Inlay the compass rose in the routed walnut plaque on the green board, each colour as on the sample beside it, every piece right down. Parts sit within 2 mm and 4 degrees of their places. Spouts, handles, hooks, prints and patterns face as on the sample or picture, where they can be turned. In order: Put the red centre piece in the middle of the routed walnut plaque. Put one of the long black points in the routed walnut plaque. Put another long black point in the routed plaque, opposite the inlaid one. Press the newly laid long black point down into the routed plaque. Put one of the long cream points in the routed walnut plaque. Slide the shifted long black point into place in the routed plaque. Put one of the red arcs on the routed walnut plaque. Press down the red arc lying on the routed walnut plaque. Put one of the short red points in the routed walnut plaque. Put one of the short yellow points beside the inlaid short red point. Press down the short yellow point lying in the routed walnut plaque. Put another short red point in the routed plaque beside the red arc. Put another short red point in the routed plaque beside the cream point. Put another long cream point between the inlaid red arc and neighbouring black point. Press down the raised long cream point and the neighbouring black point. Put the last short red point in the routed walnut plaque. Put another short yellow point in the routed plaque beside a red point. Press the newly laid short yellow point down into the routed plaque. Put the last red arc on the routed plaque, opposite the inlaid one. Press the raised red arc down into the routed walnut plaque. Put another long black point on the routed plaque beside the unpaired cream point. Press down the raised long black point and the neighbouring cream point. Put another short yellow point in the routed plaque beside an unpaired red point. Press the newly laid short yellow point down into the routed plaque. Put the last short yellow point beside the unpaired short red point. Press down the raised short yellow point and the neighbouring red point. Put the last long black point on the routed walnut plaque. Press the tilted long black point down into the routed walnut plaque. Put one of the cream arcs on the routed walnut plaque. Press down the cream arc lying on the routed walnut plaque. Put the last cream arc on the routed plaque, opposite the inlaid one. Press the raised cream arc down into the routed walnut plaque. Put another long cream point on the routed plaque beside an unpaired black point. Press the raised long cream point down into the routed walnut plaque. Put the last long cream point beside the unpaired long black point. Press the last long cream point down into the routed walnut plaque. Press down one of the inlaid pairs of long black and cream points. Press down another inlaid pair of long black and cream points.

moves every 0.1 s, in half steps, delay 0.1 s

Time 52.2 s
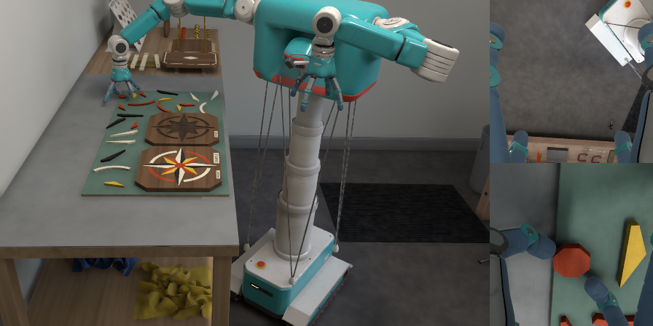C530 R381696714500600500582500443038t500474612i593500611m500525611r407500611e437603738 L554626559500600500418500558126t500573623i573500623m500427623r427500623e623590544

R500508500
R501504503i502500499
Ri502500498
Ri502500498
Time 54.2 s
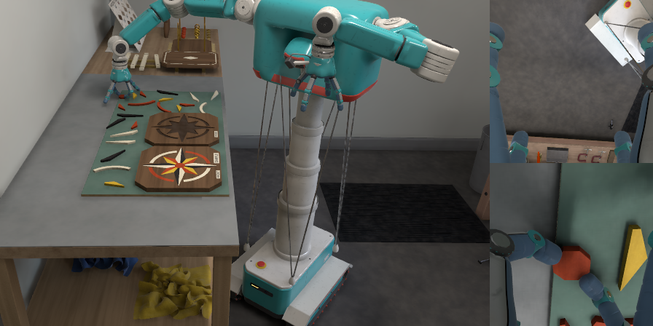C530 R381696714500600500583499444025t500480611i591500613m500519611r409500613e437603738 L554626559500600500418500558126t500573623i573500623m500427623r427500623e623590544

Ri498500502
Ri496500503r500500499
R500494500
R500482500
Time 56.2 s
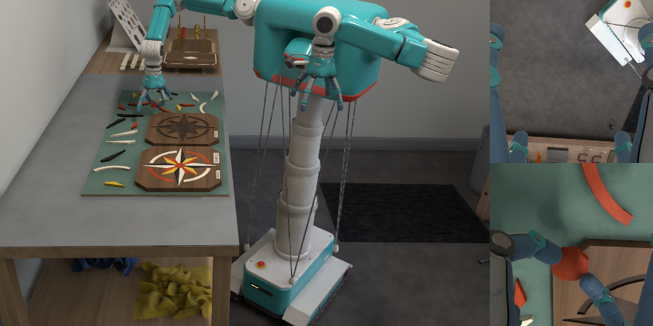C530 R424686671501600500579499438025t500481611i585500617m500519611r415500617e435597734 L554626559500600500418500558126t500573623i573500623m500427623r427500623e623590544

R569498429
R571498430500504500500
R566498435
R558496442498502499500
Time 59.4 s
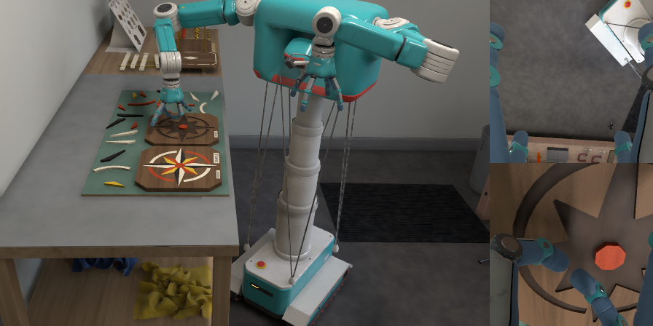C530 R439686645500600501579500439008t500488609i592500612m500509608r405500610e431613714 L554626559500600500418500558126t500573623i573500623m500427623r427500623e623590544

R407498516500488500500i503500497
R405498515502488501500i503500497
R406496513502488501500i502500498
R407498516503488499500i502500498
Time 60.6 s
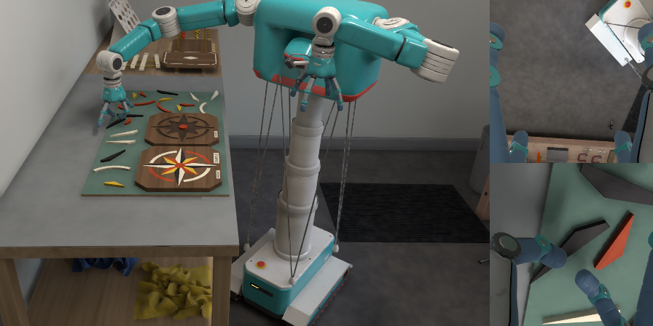C530 R389691652502600503590499457015t500486611i592500612m500514611r404500609e431615705 L553626559500600500418500558126t500573623i573500623m500427623r427500623e623590544

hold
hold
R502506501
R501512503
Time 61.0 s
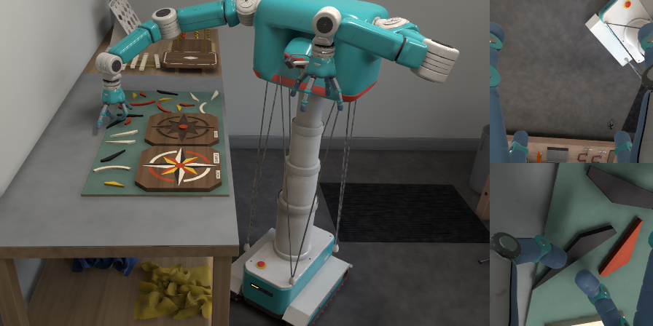C530 R389693652502600503590500457015t500486611i592500612m500514611r404500609e431616704 L554626559500600500418500558126t500573623i573500623m500427623r427500623e623590544

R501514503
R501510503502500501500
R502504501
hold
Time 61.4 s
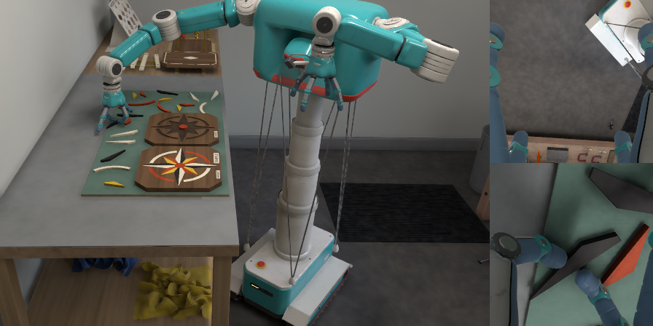C530 R389696653502600504590500457015t500486611i592500612m500514611r404500609e431618703 L553626559500600500418500558126t500573623i573500623m500427623r427500623e623590544

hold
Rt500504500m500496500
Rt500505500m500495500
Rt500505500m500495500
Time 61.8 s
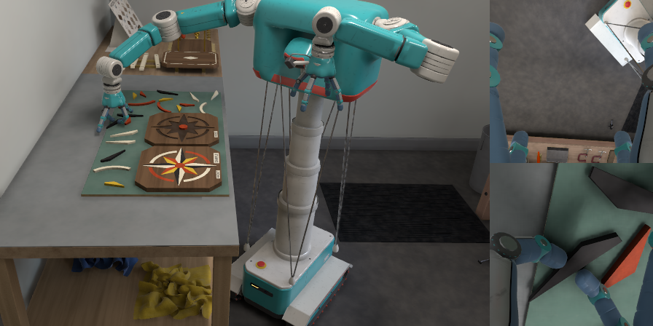C530 R389696653502600504590500457014t500486611i592500612m500514611r404500609e431618703 L553626559500600500418500558126t500573623i573500623m500427623r427500623e623590544

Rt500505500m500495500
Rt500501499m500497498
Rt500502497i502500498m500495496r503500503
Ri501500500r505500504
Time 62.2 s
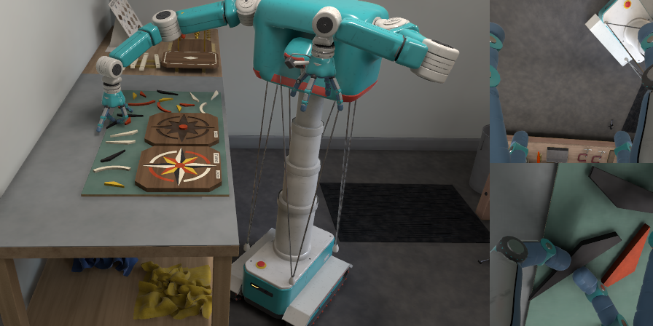C530 R389696653502600504590500457008t500490612i592500612m500511613r404500609e431618703 L554626559499600500418500558126t500573623i573500623m500427623r427500623e623590544

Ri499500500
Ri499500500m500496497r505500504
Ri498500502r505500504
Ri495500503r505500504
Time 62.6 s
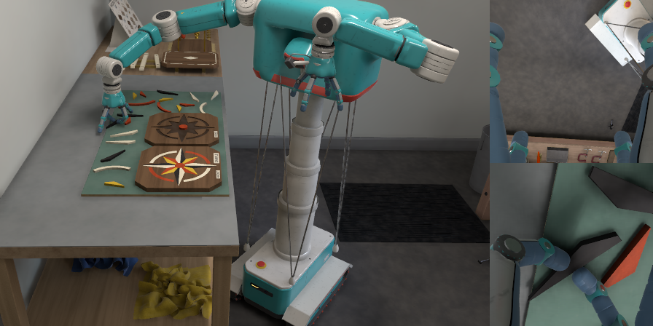C530 R389696653502600504590500457009t500489611i590500613m500511611r409500613e431618703 L554626559500600500418500558126t500573623i573500623m500427623r427500623e623590544

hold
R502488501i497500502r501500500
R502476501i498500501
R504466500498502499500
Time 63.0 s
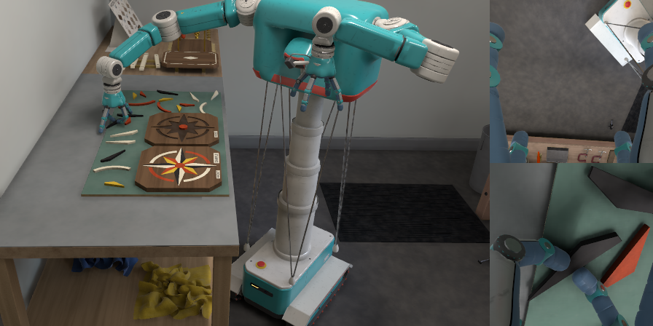C530 R389695653502600504590500457009t500489611i586500616m500511611r414500616e431618703 L553626559500600500418500558126t500573623i573500623m500427623r427500623e623590544

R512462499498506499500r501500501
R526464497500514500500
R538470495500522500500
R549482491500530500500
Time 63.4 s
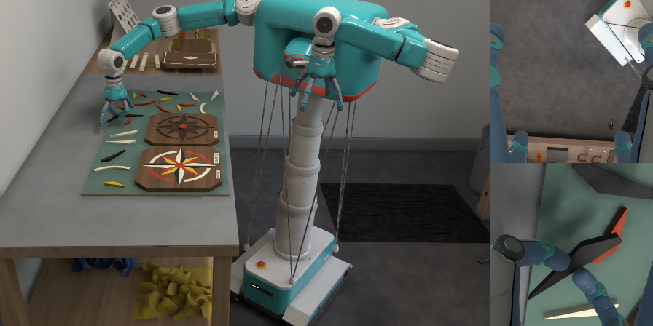C530 R392688652502600504588500452009t500489611i585500617m500511611r414500616e430614707 L553626559500600500418500558126t500573623i573500623m500427623r427500623e623590544

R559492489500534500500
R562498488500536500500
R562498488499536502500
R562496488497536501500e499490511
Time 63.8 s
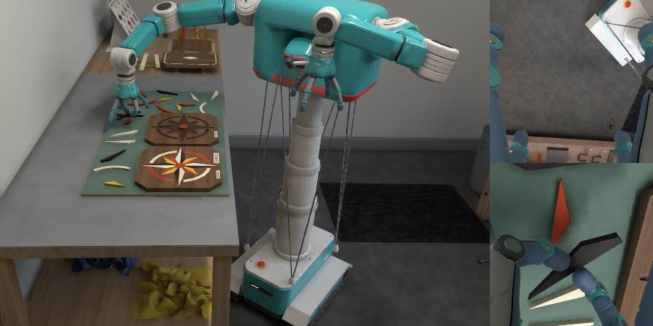C530 R404686650502600503573500432009t500489611i585500617m500511611r415500617e430612712 L554626559500600500418500558126t500573623i573500623m500427623r427500623e623590544

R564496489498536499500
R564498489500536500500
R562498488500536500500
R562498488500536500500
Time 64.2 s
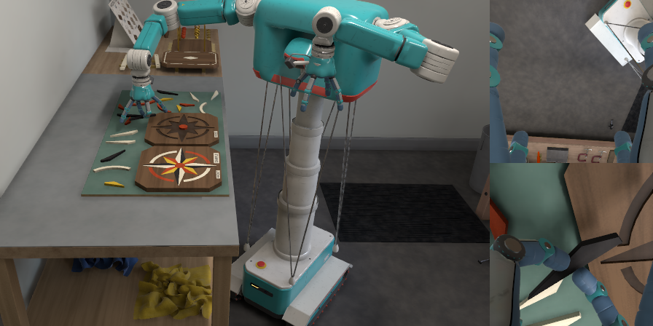C530 R417686647502600502553501415009t500489611i585500617m500511611r415500617e430611714 L554626559500600500418500558126t500573623i573500623m500427623r427500623e623590544

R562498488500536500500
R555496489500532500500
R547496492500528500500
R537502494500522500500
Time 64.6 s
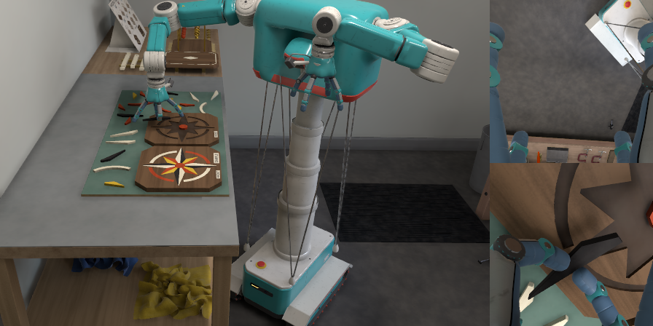C530 R430686644502600501529501404009t500489611i585500617m500511611r415500617e431612713 L554626559500600500418500558126t500573623i573500623m500427623r427500623e623590544

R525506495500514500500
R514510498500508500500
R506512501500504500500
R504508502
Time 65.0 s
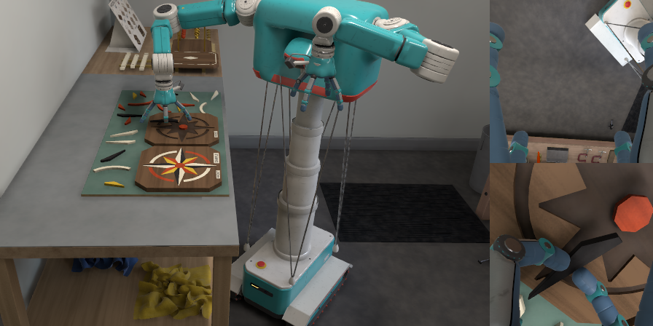C530 R436688643501600501517501401009t500489611i585500617m500511611r415500617e431614712 L554626559500600500418500558126t500573623i573500623m500427623r427500623e623590544

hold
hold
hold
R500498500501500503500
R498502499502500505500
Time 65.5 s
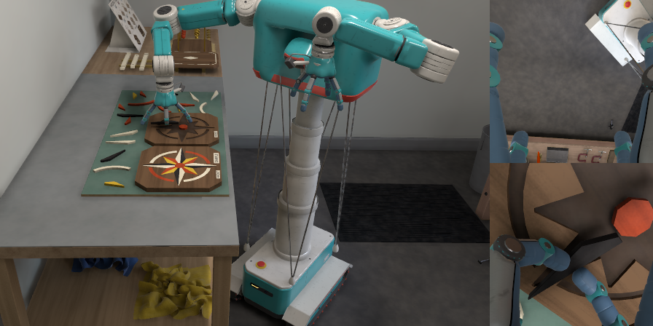C530 R437689643502600501516501401009t500489611i585500617m500511611r415500617e431615712 L554626559500600500418500558126t500573623i573500623m500427623r427500623e623590544

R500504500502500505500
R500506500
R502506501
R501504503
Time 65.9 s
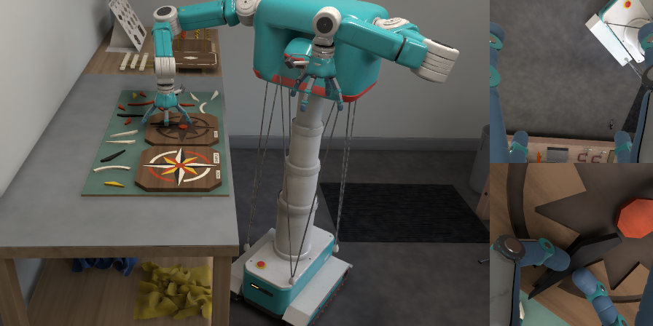C530 R436691643499600502516502401009t500489611i585500617m500511611r415500617e431616711 L554626559500600500418500558126t500573623i573500623m500427623r427500623e623590544

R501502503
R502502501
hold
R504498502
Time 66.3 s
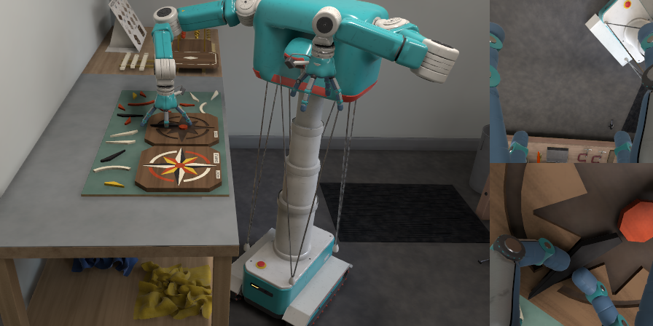C530 R436692643499600502516502401009t500489611i585500617m500511611r415500617e431617711 L554626559500600500418500558126t500573623i573500623m500427623r427500623e623590544

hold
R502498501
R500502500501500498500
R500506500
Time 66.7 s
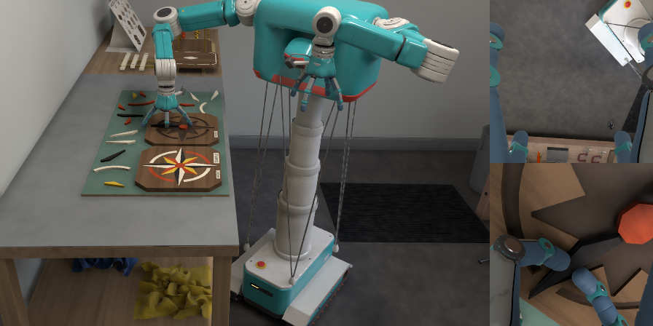C530 R437692643499600502516502401009t500489611i585500617m500511611r415500617e431617711 L554626559500600500418500558126t500573623i573500623m500427623r427500623e623590544

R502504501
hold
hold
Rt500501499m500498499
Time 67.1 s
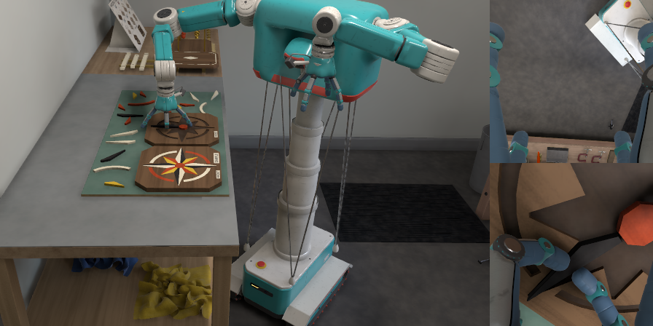C530 R436693643499600503516503401009t500489611i585500617m500511611r415500617e431617710 L554626559500600500418500558126t500573623i573500623m500427623r427500623e623590544

Rt500501500m500500501
R501500503t500498500m500502500
Rt500497500m500503500
hold
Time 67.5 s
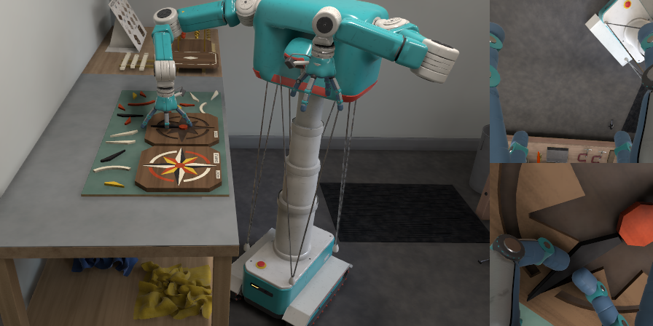C530 R437693643499600503516503401009t500488611i585500617m500511611r415500617e431618710 L554626559500600500418500558126t500573623i573500623m500427623r427500623e623590544

Rt500499500
hold
hold
R500486500
R499476502
